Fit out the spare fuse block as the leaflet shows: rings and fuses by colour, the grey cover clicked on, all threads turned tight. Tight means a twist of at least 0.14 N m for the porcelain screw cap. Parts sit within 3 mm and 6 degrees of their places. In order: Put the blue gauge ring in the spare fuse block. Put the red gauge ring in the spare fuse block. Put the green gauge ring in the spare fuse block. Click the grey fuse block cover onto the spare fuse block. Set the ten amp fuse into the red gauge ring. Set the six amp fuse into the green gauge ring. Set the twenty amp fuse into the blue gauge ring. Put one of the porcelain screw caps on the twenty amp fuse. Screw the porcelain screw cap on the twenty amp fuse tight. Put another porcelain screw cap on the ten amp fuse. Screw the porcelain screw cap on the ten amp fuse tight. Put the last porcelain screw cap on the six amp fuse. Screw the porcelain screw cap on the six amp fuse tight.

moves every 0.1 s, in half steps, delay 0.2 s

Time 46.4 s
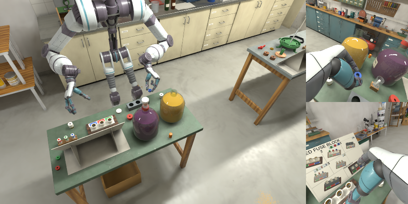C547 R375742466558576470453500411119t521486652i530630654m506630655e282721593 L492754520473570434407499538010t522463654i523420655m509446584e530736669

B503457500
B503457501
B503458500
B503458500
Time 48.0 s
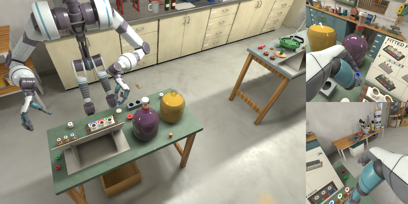C547 R320742433558576470454500411119t521486652i530630654m506630655e229721562 L438754487473570434407500538010t522463654i523420655m509446584e477736637

B502474500
B502476500
B502478500
B501480500
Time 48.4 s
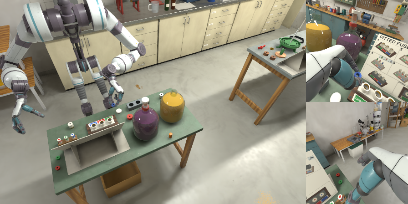C547 R311742428558576470454500411119t521486652i530630654m506630655e219721556 L428754482473570434407499538010t522463654i523420655m509446584e467736631

B501483500
B501485500
B501487500
B501489500
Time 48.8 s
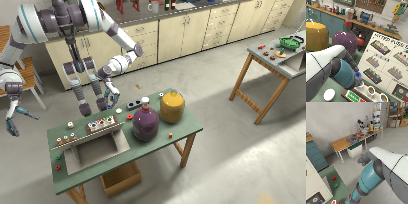C547 R303742423558576470454500411119t521486652i530630654m506630655e210721551 L421754477473570434407500538010t522463654i523420655m509446584e459736626

B501492500
B500495500
hold
hold
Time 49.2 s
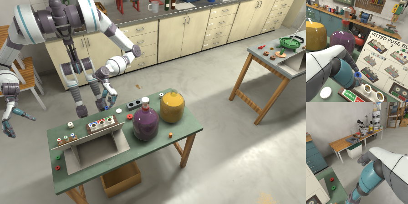C547 R300743421558576470454500411119t521486652i530630654m506630655e207721549 L417754475473570434407499538010t522463654i523420655m509446584e456736624

hold
hold
hold
hold
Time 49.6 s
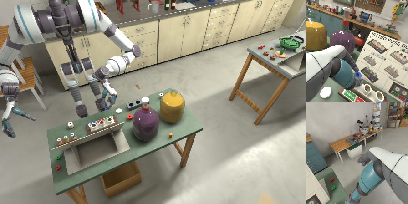C547 R300742422558576470454500411119t521486652i530630654m506630655e207721549 L418754476473570434407499538010t522463654i523420655m509446584e456736624

hold
hold
L489508488500514500500
L480514474500528502500
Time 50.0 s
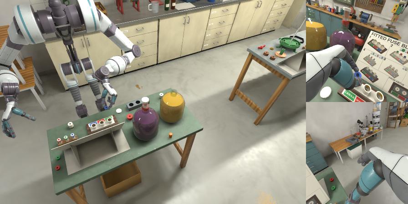C547 R300742422558576470454500411119t521486652i530630654m506630655e207721549 L418754475473570434407499538010t522463654i523420655m509446584e456736624

L474518467499536504500
L476516464499536504500t500494498i501506498m500500499e553468472
L474516467499536504500i501507498m500499498e552466466
L474516467498536502500t501492498i501508498m500499497e551466460
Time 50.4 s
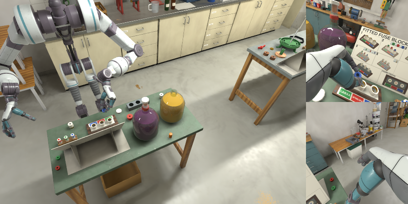C547 R300742422558576470454500411119t521486652i530630654m506630655e207721549 L412758470458570442418498557010t521463654i523421655m509446583e463732620

L472516467498538502500i501508498m500499497
L474518467499538504500t501490498i501509498
L476516466499536504500m500500498
L474516467501536504500
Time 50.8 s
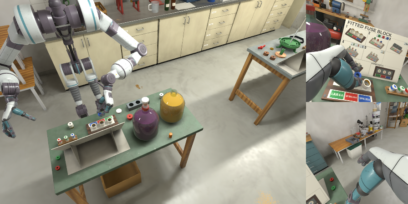C547 R300742422558576470453500411119t521486652i530630654m506630655e207721549 L406761463444568454435497576010t521463653i523421655m509444580e473725611

L472516465501536504500t502491498
L473516463499536504500
L474524465499536504500
L477528468498534502500
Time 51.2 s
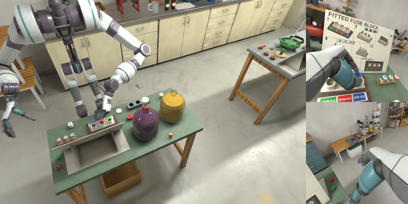C547 R300742422558576469453500411119t521486652i530630654m506630655e207721549 L400765458434567467453496588010t521462653i523421655m509444579e479721602

L485536477500524502500
L493538487500512502500
L497528497
hold
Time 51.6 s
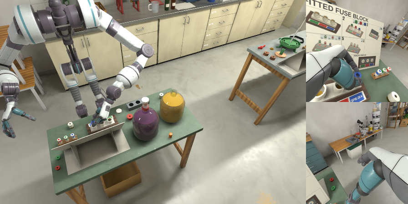C547 R300743421558576470453500411119t521486652i530630654m506630655e207721549 L395772453427566481471496596010t522462653i523421655m509444579e485713585

Lt501494498i501507498
Lt501497499i501504499m500500501
Lm500500503
L502506498502500500500m500501504e505494493
L500514498i500504499
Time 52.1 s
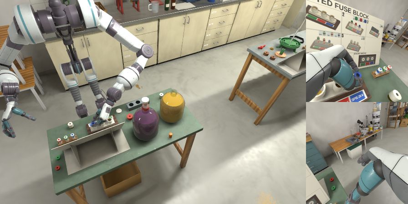C547 R300742422558576470454500411119t521486652i530630654m506630655e207721549 L395773453427566481472496596010t522463653i523421655m509444579e485713585

L500516498
L498514500
L502510500
L500510500
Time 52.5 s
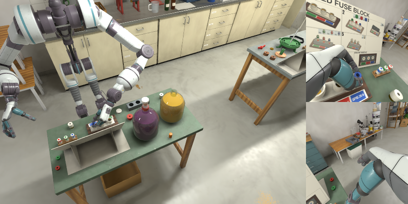C547 R300742422558576470454500411119t521486652i530630654m506630655e207721549 L395776452427566482472495596010t522463653i523421655m509445583e485713584

L500508500
hold
Lt500495499m500500501
Lt500494499i501506499
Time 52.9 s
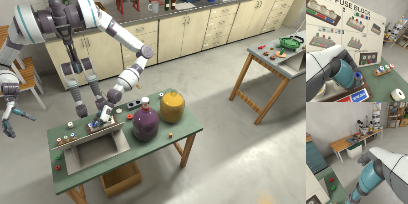C547 R300742422558576470454500411119t521486652i530630654m506630655e207721549 L395777452427566482472495596010t522463653i523421655m509445583e484713584

Lt500495499i501505499m500500499
Lt500498500i500502500m500500499
Lt500501500i500499500
hold
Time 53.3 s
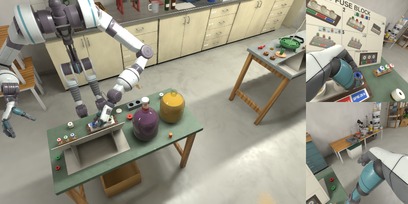C547 R300742422558576470454500411119t521486652i530630654m506630655e207721549 L396777452427566481472495596010t522463653i524421655m509446583e484713584

Lt500501500i500499500
Lt500501500i499498500
Lt500503500i499496500
Lt500508500i499492500m500500503
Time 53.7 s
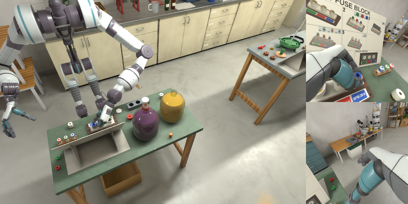C547 R300742422558576470454500411119t521486652i530630654m506630655e207721549 L396777452427566482472495596012t522465653i524420655m509446582e484713584

Li499491500m500499505
Lt499504500i499494500m500500507
Li500499500m500500507
Li500502500
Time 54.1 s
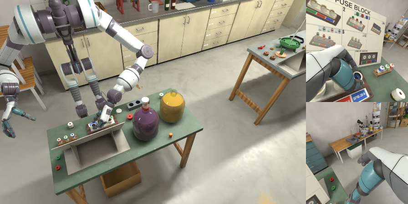C547 R300742422558576470454500411119t521486652i530630654m506630655e207721549 L395778452427566482472495596023t522472654i522412655m509445585e484714584

hold
hold
Rm500499500
Ri497500500m500482500 Lm499500501
Ri494500500m500450485
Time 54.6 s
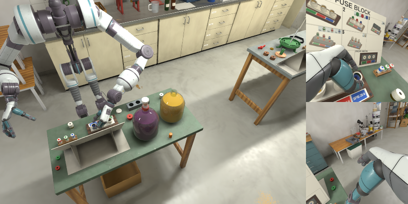C547 R300742422558576470454500411119t521486652i530630654m506630655e207721549 L395778452427566482472495596024t521473654i522412655m509445592e484714584

Ri493500499m502434457
Rm503450443
Rm503478458
Ri499500500
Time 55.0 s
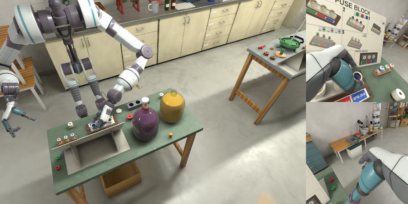C547 R300742422558576470454500411091t521486652i523629653m507566623e207721549 L395778452427566482472495596024t521473654i522412655m508446593e484713584

Rm500499495
hold
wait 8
R522520479500500498500t500502501i500491502 L500480502
R546540457500502498500t500506501i500488502 L506462507502498498500
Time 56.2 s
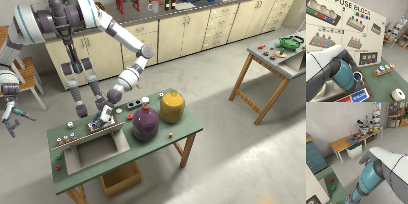C547 R300742422558576470454500411086t521486652i522629653m508555593e207721549 L395778452427566482472495596024t521473654i522412655m508446593e484714584

R563556441497502497500t500509501i500487501 L529454522502490498500
R568560438497502497500t500511501i500489500e573562449 L554462541502480498500
R570560438497502497500t500511501i500490500e577558448 L574470558502474498500
R570556438497504497500i500490500e582556451 L579478563501470496500
